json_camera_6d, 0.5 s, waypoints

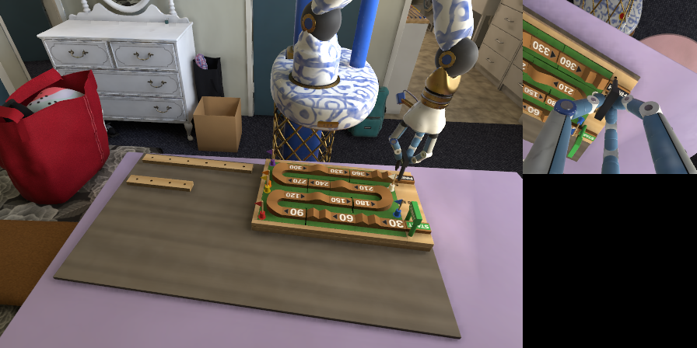R 366 -46 795, -10 75 65, 98 17 -5, 9, tips 0 -16 147, 8 7 144, -8 7 145. Base. Camera 594, 0 -76 -65
{"arm": {"position": [0.366, -0.046, 0.795], "rotation": [0.150, -0.635, 0.758, 0.984, 0.170, -0.052], "gripper": 0.009, "thumb": [0.000, -0.016, 0.147], "index": [0.008, 0.007, 0.144], "middle": [-0.008, 0.007, 0.145]}, "base": [0.000, 0.000, 0.000]}

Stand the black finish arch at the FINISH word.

{"arm": {"position": [0.366, -0.039, 0.799], "rotation": [0.152, -0.635, 0.758, 0.984, 0.166, -0.059], "gripper": 0.000, "thumb": [0.000, -0.009, 0.143], "index": [0.005, 0.003, 0.142], "middle": [-0.005, 0.003, 0.142]}, "base": [0.000, 0.000, 0.000]}
